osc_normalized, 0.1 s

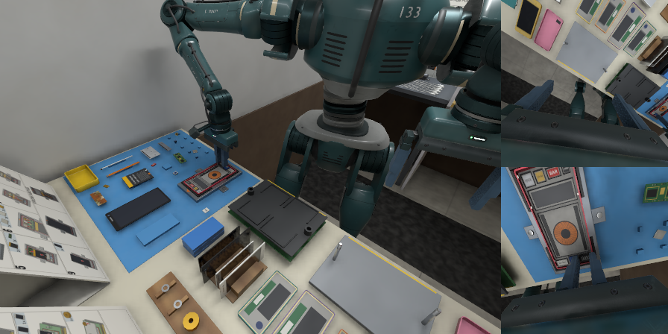R 193 -337 34, 0 -1 -100, -35 -94 1, 19. L 386 158 272, 0 0 -100, 0 -100 0, 110. Base. Camera 763 -2 532, -73 -29 -62, -40 92 3

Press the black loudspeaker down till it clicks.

[0.000, 0.000, 0.000, 0.000, 0.000, 0.000, 0.99, 0.000, 0.000, 0.000, 0.000, 0.000, 0.000, -1.00, 0.000, 0.000, 0.000]
